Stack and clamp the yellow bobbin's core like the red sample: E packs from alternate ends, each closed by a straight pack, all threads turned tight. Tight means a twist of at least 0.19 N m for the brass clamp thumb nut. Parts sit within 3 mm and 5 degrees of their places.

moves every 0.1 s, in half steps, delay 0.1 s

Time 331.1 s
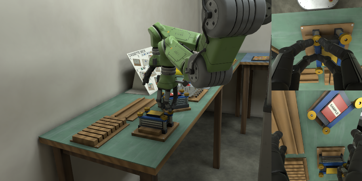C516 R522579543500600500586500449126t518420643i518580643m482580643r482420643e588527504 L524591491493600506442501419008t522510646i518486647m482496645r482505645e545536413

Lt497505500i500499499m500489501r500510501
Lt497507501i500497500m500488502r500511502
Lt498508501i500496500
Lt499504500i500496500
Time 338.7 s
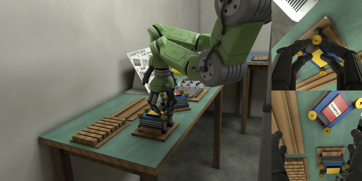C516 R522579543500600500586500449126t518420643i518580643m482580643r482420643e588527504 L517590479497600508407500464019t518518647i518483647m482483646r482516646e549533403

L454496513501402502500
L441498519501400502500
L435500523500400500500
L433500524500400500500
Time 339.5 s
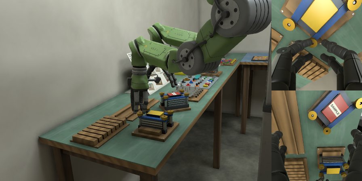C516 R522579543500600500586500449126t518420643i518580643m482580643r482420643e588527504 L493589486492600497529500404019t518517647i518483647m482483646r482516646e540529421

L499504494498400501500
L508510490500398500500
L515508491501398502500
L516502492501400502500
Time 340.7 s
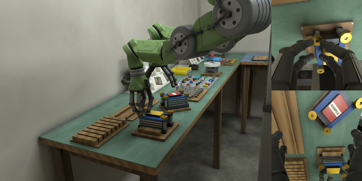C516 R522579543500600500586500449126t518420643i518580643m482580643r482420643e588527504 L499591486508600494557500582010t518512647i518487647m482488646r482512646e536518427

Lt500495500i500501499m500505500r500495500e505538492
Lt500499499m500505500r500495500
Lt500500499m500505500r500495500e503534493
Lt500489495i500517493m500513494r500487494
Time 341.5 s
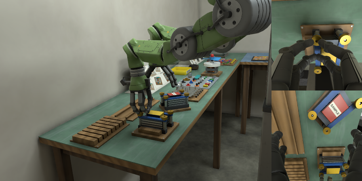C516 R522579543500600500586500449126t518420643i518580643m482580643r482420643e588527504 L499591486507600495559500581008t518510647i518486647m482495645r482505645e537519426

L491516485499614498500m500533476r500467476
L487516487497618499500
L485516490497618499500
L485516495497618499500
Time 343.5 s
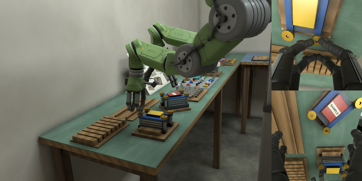C516 R522579543500600500586500449126t518420643i518580643m482580643r482420643e587527504 L491591491492600504458501409008t522510647i518486647m482495645r482505645e538531424

hold
hold
L499516498501504502500
hold
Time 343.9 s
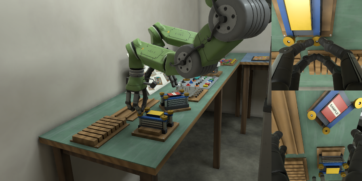C516 R522579543500600500586500449126t518420643i518580643m482580643r482420643e588527504 L492591491493600505446500416008t523510646i518486647m482495645r482505645e538531424

hold
L500508500
L500502500t496479489i500531483m500523485r500477485
Lt497496496i500510494m500502496r500498496
L500500500t497509500i500495499m500486501r500514501
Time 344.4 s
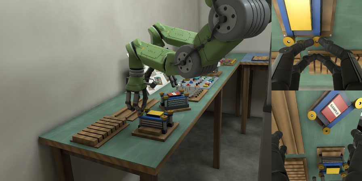C516 R522579543500600500586500449126t518420643i518580643m482580643r482420643e588527504 L492591491493600505446500416008t523510647i518486647m482495645r482505645e539531424

L499490498t497511500i500492500m500484502r500516502
L499476498t497512501i500491500
L501464490t498505501i500494501m500493501
L501460478500508500500t499501500i500498500
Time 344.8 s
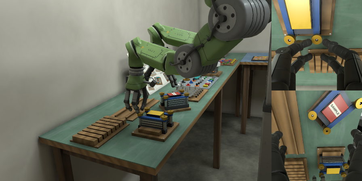C516 R522579543500600500586500449126t518420643i518580643m482580643r482420643e587527504 L491589491492600505445500416024t519520646i518480646m482482646r482518646e539531424

L500472449499544498500t500499500
L498484422496580498500i500501500
L499490409493596497500
L499492409493600497500
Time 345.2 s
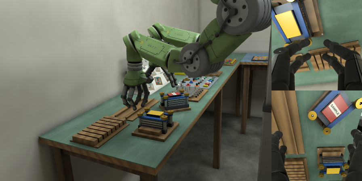C516 R522579543500600500586500449126t518420643i518580643m482580643r482420643e588527504 L491583481495600506422500437027t518521647i518478646m482479646r482521647e543530417

L498494410492600498500
L500494414493600500500
L501492427491600501500
L501494443492594502500
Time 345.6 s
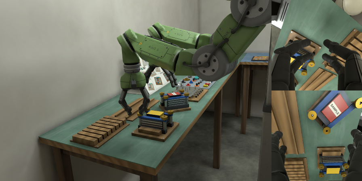C516 R522579543500600500586500449126t518420643i518580643m482580643r482420643e587527504 L491581462500600504400500508026t518521647i518479646m482479646r482521647e550531411

L499498468494558501500
hold
L502500499
L503498501500500500500
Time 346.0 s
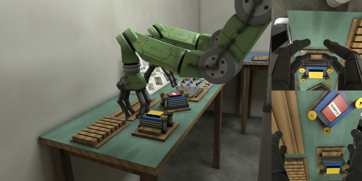C516 R522579543500600500586500449126t518420643i518580643m482580643r482420643e587527504 L491580454500600500414500551026t518521647i518479646m482479646r482521647e552532410

L502500499
hold
hold
hold
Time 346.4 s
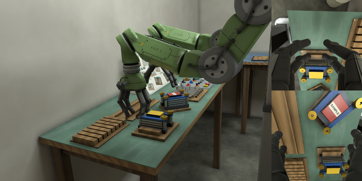C516 R522579543500600500586500449126t518420643i518580643m482580643r482420643e587527504 L491580454500600500414500551026t518521647i518479646m482479646r482521647e552532410

hold
hold
hold
hold
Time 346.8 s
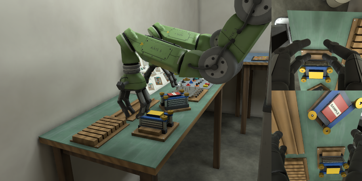C516 R522579543500600500586500449126t518420643i518580643m482580643r482420643e587527504 L491580454500600500414500551026t518521647i518479646m482479646r482521647e552532410

done
